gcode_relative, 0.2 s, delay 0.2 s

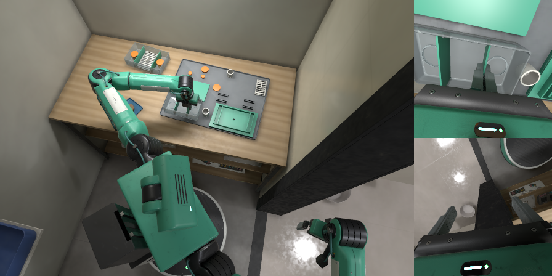R 434 -335 1092, 0 0 -100, -53 85 0, 110. L 369 470 837, 1 1 -100, 67 -74 0, 2. Base. Camera 111 -166 2014, 19 34 -92, 85 -52 -1

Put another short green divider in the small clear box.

T2 G91 G1 X0.2 Y-0.5 Z3.5 A-0.3 B0.2 C0.0 S13.1
